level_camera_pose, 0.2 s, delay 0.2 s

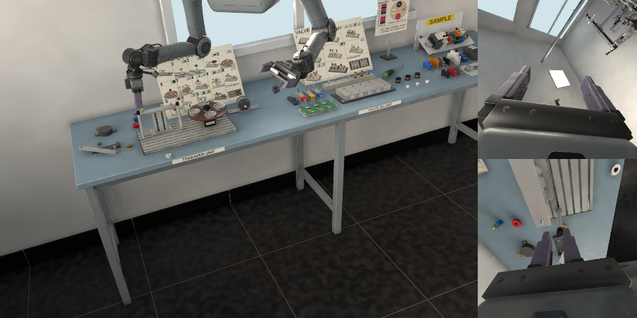R -520 854 1816, -9 100 -3, 31 0 -95, 23. L 67 628 1466, -46 -28 -84, 74 40 -54, 94. Base. Camera 1871, -5 55 84, 100 9 0
R370713704491600497531500405023 L517657616454472416574540446094 B500500500

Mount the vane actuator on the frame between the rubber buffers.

B497503496
